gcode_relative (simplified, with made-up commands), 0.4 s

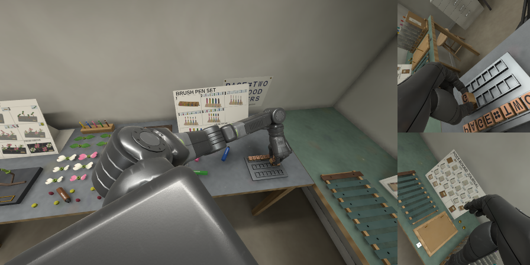R 445 -414 479, 0 0 -100, 100 0 0, 96, tips 15 -12 123, 21 106 124, 4 106 125, -13 107 122, -28 104 102. L 530 161 73, 17 -8 -98, 40 91 -1, 5, tips 15 -33 123, 16 -61 125, 7 -45 63, -10 -42 56, -22 -42 51. Base. Head 57 48. Camera 37 63 671, 36 56 -75, 83 -55 0

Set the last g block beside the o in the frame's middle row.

T1 G91 G1 X-1.0 Y1.0 Z0.7
T2 G91 G1 X1.3 Y-1.5 Z-6.0 A0.3 B-0.2 C-1.6 S0.0
